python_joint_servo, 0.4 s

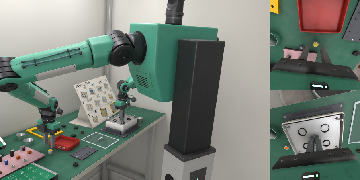R joints 74 18 -111 91 -108 66 -130, 521 -34 73, 0 -1 -100, -49 87 -1, 5. L joints 30 76 -71 110 61 -59 -21, 388 450 52, 0 0 -100, -87 -49 0, 38. Torso joints 798. Base. Camera -769 688 635, 82 -51 -24, -52 -85 6
right.servo_j([1.287, 0.318, -1.935, 1.587, -1.879, 1.145, -2.270])
right.gripper.move(0.005)
left.servo_j([0.523, 1.325, -1.231, 1.919, 1.067, -1.029, -0.370])
left.gripper.move(0.038)
torso.move(0.798)
base.move(0.000, 0.000, 0.000)

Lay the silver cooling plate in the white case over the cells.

right.servo_j([1.271, 0.313, -1.942, 1.568, -1.890, 1.131, -2.274])
right.gripper.move(0.000)
